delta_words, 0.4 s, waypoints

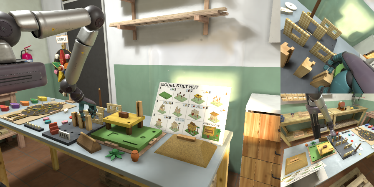R -316 379 1050, 0 100 0, 56 1 83, 40, tips 15 19 125, 24 75 125, 6 74 125, -10 40 66, -21 39 59. Base. Camera 455, -1 23 97, 100 4 0

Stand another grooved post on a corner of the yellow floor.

R down 2 near 1 tipaway 0 close 9t500505500i500495500m500495500r500501499l501500500 B499500500
